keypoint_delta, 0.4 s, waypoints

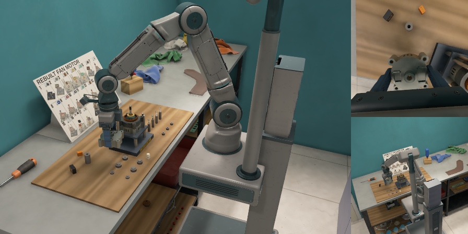R -222 689 1064, 1 100 0, 6 0 100, 78. Base. Camera 827, 1 49 87, 100 -2 0

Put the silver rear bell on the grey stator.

R519454556540499517461499485 B500500500
